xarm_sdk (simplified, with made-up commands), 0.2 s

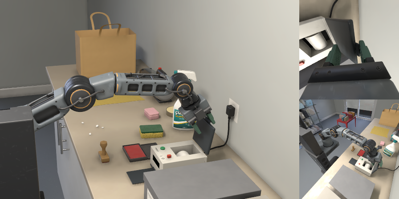R -3 -711 183, 1 -53 -85, 0 -85 53, 51. Camera -1271 -56 876, 87 -31 -39, -32 -95 3
arm.set_servo_cartesian([-3.1, -711.3, 182.6, 148.1, -0.2, 0.3])
arm.set_gripper_position(465)

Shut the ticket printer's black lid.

arm.set_servo_cartesian([-3.7, -698.7, 184.5, 148.8, -0.3, 0.3])
arm.set_gripper_position(324)
